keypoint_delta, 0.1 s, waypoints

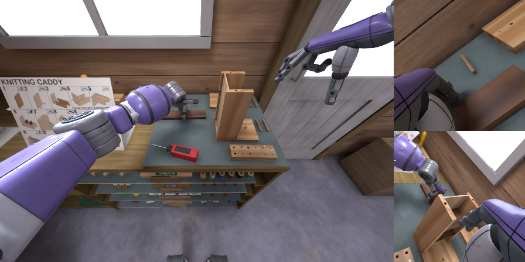R 249 165 281, 0 100 0, -57 -1 82, 96, tips 15 -13 123, 24 106 124, 6 106 125, -10 40 66. L -68 474 534, 0 100 1, -1 1 -100, 48, tips 16 -14 125, 21 -77 125, 4 -77 125, -12 -76 122. Base. Head 0 49. Camera 501, 0 75 66, 100 0 0

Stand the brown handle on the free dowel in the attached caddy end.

R486498505494500508506500492t500511501i500489501m500488500r500500500 L500491500500500514500500486t502461488i499523494m500513497r501506499 B500500500 E499499
